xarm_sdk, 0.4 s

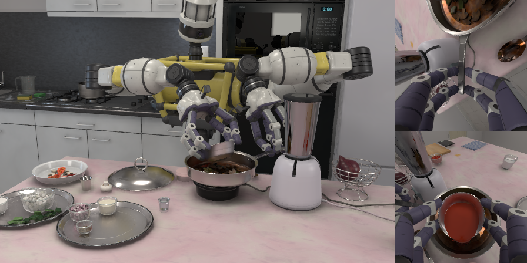R 773 390 165, 43 64 -64, 83 -56 0, 103, tips 30 -63 234, 29 66 235, -29 61 234, -29 -59 234. L 606 570 138, 34 50 -79, -57 -56 -60, 14, tips 29 20 234, 29 -20 234, -29 -19 234, -29 21 234. Camera 2072 859 600, -89 -37 -27, -39 92 1
right.set_servo_cartesian([772.7, 390.4, 165.4, 179.8, -50.5, 56.2])
right.set_gripper_position(436)
right.move_thumb(29.8, -63.2, 234.2)
right.move_index(29.5, 65.9, 234.6)
right.move_middle(-29.5, 61.0, 234.3)
right.move_ring(-29.5, -59.1, 234.1)
left.set_servo_cartesian([606.0, 569.6, 137.8, -142.8, 5.5, -41.6])
left.set_gripper_position(59)
left.move_thumb(29.2, 19.8, 233.6)
left.move_index(29.5, -19.8, 233.7)
left.move_middle(-29.5, -19.0, 233.7)
left.move_ring(-29.5, 20.7, 233.6)

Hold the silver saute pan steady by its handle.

right.set_servo_cartesian([772.1, 389.1, 167.1, 180.1, -52.5, 55.8])
right.set_gripper_position(373)
right.move_thumb(29.6, -49.6, 232.4)
right.move_index(29.5, 46.9, 232.6)
right.move_middle(-29.5, 47.1, 232.4)
right.move_ring(-29.5, -47.4, 232.3)
left.set_servo_cartesian([605.9, 569.0, 138.4, -143.0, 5.5, -41.7])
left.set_gripper_position(0)
left.move_thumb(29.3, 11.0, 230.1)
left.move_index(29.5, -6.9, 229.1)
left.move_middle(-29.5, -6.9, 229.1)
left.move_ring(-29.5, 7.2, 228.8)
